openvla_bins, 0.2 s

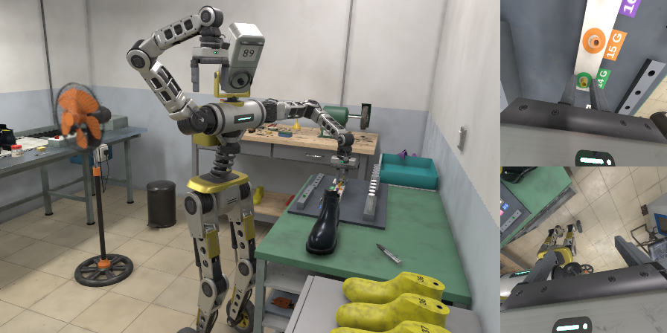R -125 -251 1216, -3 96 28, -67 19 -72, 110. L 436 75 1833, -3 96 28, -94 -13 33, 24. Base. Camera 624, 4 -96 -28

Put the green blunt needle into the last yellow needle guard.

128 128 128 128 128 128 255 128 117 125 128 128 128 56 128 128 128
